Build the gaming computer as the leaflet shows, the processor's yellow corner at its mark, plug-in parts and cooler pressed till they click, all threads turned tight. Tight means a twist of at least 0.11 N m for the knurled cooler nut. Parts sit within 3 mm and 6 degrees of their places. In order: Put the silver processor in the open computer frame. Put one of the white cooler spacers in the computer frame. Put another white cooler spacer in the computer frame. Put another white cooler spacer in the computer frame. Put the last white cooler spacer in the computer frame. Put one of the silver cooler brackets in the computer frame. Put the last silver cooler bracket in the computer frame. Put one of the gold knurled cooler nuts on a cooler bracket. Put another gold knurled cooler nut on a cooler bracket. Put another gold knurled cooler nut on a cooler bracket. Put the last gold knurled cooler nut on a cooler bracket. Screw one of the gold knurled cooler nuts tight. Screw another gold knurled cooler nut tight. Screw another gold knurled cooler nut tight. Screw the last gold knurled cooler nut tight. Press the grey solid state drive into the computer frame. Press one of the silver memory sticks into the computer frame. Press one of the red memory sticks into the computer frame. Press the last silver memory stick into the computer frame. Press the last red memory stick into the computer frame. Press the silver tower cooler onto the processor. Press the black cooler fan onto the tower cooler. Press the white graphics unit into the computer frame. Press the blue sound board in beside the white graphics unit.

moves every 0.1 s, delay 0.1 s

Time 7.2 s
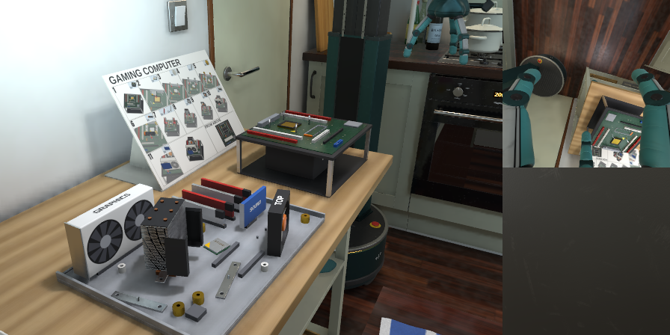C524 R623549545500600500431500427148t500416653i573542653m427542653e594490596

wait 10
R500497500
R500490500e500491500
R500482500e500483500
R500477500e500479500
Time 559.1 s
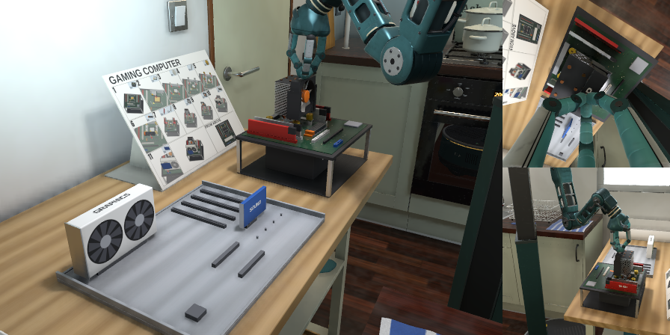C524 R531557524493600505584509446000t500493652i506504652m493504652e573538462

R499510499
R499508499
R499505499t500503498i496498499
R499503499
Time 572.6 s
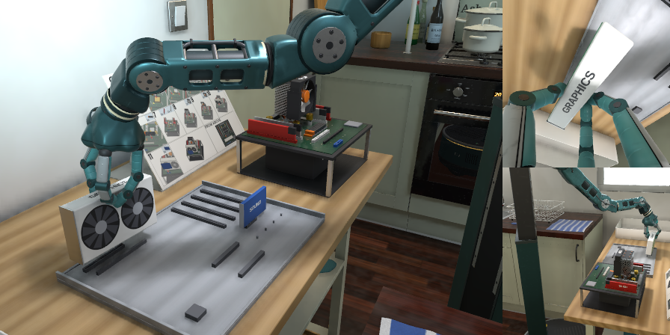C524 R439587417486598488581504442021t500458652i506503653m494504643e526526427

R522475530499533516500i467476464m510489491
R520476532495536516500i468476465m509489491
R515477532492536516500i468476465m509489491
R512478531489536516500i468475465m509489491
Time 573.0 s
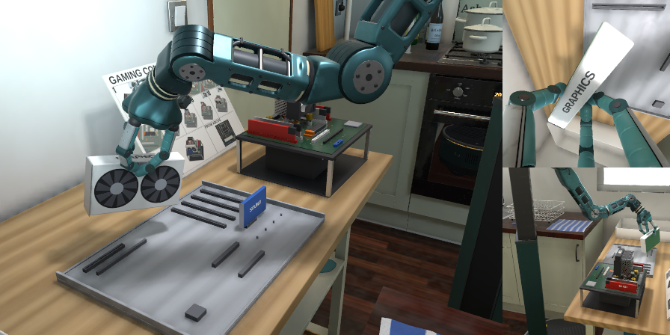C524 R448577428462592497546517413021t500458653i506503653m494504644e541537429

R511480530487536515500i468475465m509488492
R511481529485534515500i468475465m509488492
R511482527483533515500i468475465m509488491
R512482525481532516500i468475465m509488491
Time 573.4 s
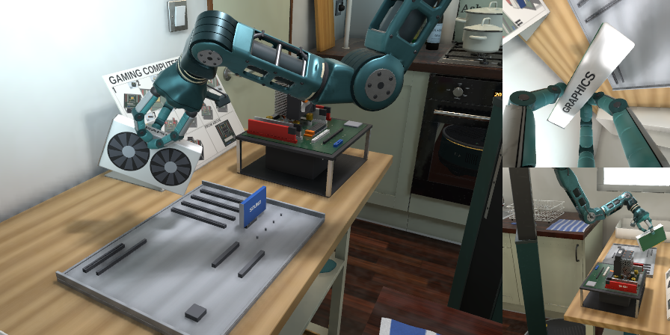C524 R452568441443582506495504400021t500458653i506503653m494504644e547541432

R513483523480531516500i468475465m508488491
R514485521479529516500i469475465m508488491
R515486520477528516500i469475465m508488491
R517487520475527516500i469475466m508488492
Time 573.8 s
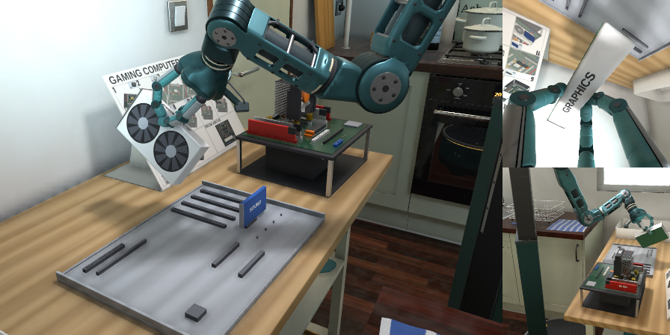C524 R457562451429569512456470416021t500458653i506503653m494504644e551543435

R517487519474525516500i469475466m508488492
R517487518473524516500i469475466m508488492
R518487518472523516500i469475466m507488491
R518487519470522516500i470475467m507488492
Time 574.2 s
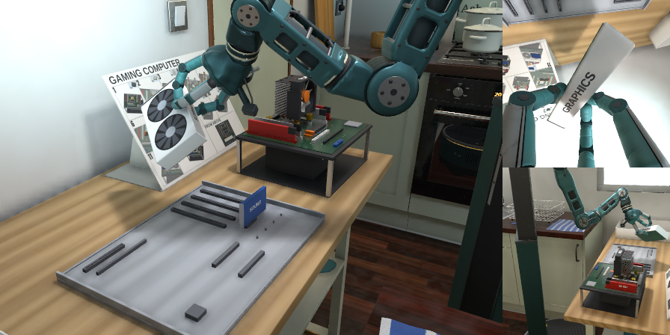C524 R464556459419557517443432454021t500458652i506503653m494504644e557545439

R517486520469521515500i470475467m507488492
R515486520468520514500i470474466m507487492
R514486520467519513500i470474467m507487493
R513486521466518512500i470474467m506487492
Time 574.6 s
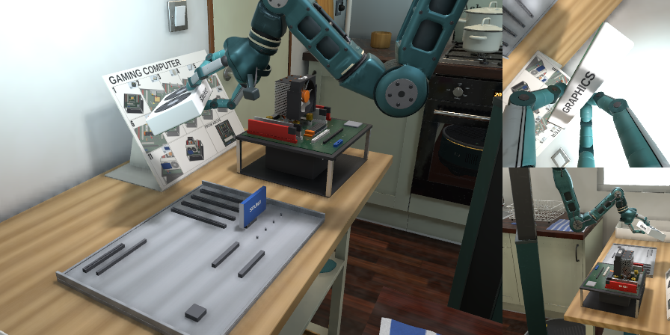C524 R471551467414547521454412507021t500458652i506503653m494504644e564547444

R511485522466518510500t500541482i471474467m506487492
R511484523465518509500i471474467m506487492
R510482524465517508500i471474467m506487493
R510482524465517506500i471474467m505487493
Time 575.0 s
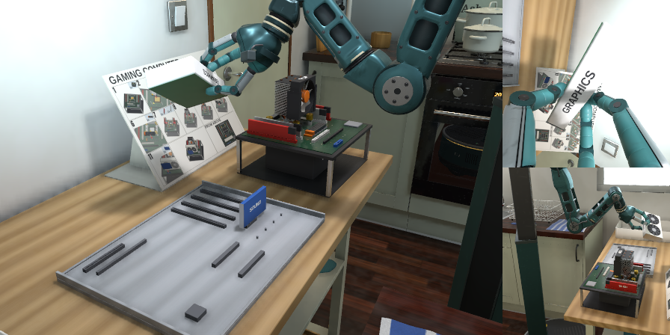C524 R476545476413544522476423559021t500458652i505503652m494504643e566547449

R510481524464518505500i471474468m505487494
R512481524464518503500i472474468m505487494
R513480524464519502500i472474468m505487494
R516479523465520501500i472474468m504487494
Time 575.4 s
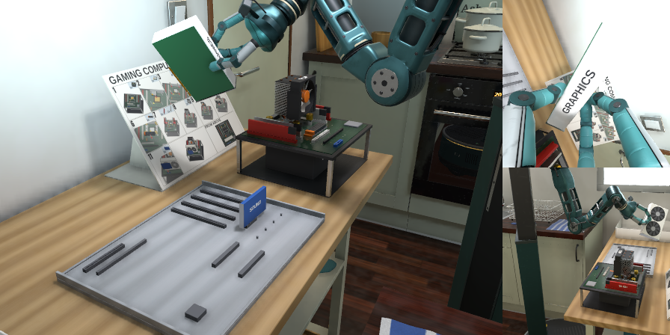C524 R480538487416550521500462593020t500458652i505503652m494504643e565546457

R518479522466520500500i472474468m504487494
R523478522466521498500i472474468m504487494
R527478521467522497500i472474469m504487494
R532477519468524496500i473474469m503487494
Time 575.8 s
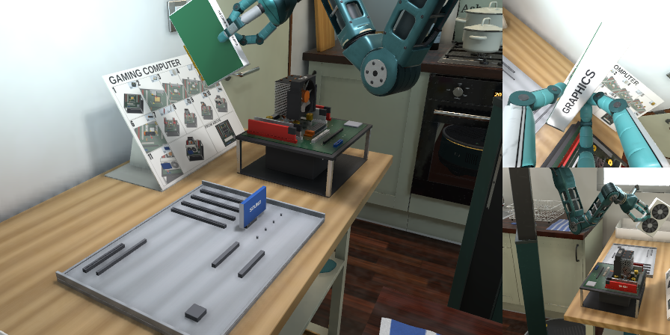C524 R488529496422560517529511595020t500458652i505503652m494504643e565543465

R536478517469525496500i473473469m503487494
R541479515471525495500i473473469m503487494
R546479514472526494500i473473469m503487495
R552482513473527493500i473473469m503486495
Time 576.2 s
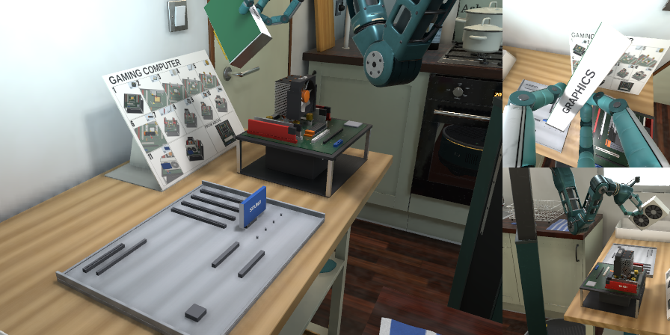C524 R503521504432572513560545566020t500458652i505503652m494504643e569541473

R557486513474528493500i473473469m502486495
R559499511476528492500i470471465m515491488
R559513509478528491500i471471465
R552530502479527489500i472470465m511495492
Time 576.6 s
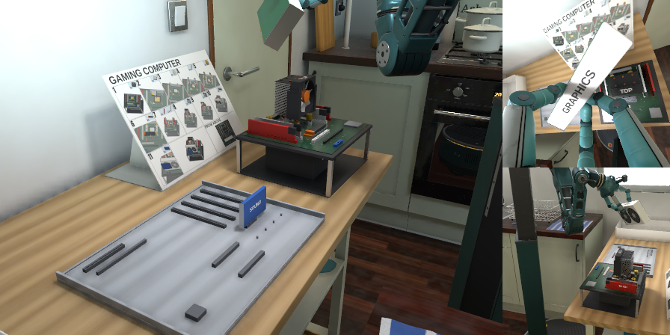C524 R526516509444583508582554518021t500458652i505503652m494504643e577538481

R543543495480527487500i472470465m511495492
R532554491482525485500i472470466m511495492
R523559491485522483500i472470466m511494492
R514562493487517481500i473470466m511494492
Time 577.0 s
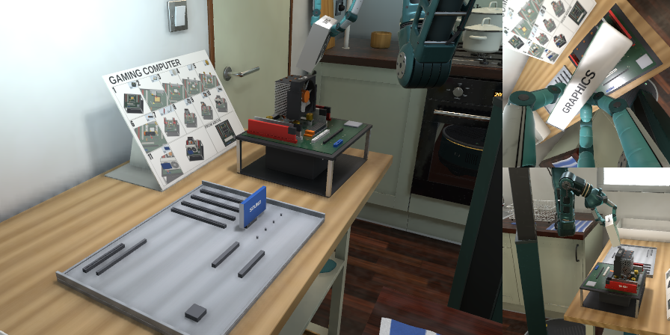C524 R545533508461592501588538471021t500458652i505503652m494504643e584544470

R506564496489512480500i473470466
R502556498492507484500i473470466
R501545498495505489500i473470467
R501526498i473470467
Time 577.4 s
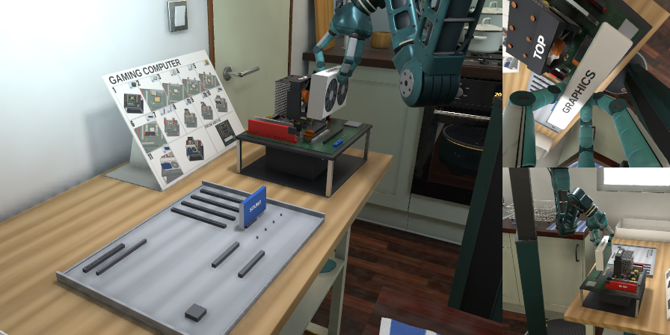C524 R549558506484598490586509450020t500458652i505503652m494504643e582548456

R501510498500501498500i473470467
Ri474470467m511493492
Ri474470467m511493492
R500499500501500500500i474470468m511493492
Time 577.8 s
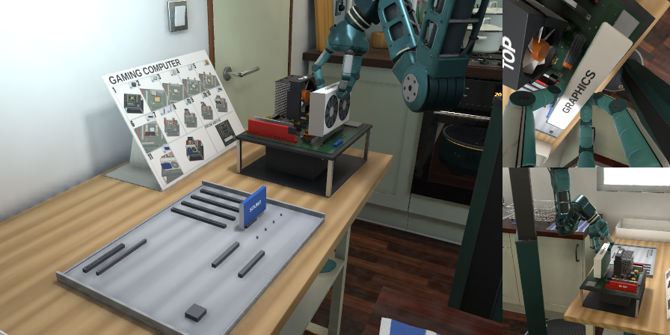C524 R549565505488599488585504447021t500458652i505503652m494504643e582549452

R500503501503500500500i474470468m510493492
R501507501505500500500i474470468m510493492
R501506499505500500500i474470468m510492491
Ri475470468m510492491
